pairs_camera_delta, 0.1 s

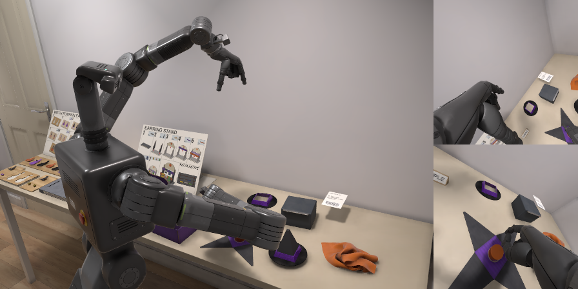R 82 328 1358, 6 92 38, 84 -26 49, 0, tips 33 78 95, 29 110 121, 6 40 64, -10 37 59, -22 37 57. L 55 -213 1277, 7 92 37, -79 28 -55, 72, tips 15 12 123, 16 -106 124, 6 -44 75, -10 -40 67, -21 -39 59. Base. Camera 867, -7 -92 -38

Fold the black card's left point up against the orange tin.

R: position x=-7 y=+5 z=-27 rotation rx=-0.3 ry=-9.5 rz=-1.9 thumb thumb_x=+0 thumb_y=+0 thumb_z=+0 index index_x=+0 index_y=+0 index_z=+0 middle middle_x=+0 middle_y=+0 middle_z=+0 ring ring_x=+0 ring_y=+0 ring_z=+0 little little_x=+0 little_y=+0 little_z=-1 | L: position x=+0 y=+0 z=-1 grip=-1 thumb thumb_x=+0 thumb_y=+0 thumb_z=+0 index index_x=+0 index_y=+0 index_z=+0 middle middle_x=+0 middle_y=+0 middle_z=+0 ring ring_x=+0 ring_y=+0 ring_z=-1 little little_x=-1 little_y=+0 little_z=+1 | base forward=+0 left=+0 turn_left=+0.0
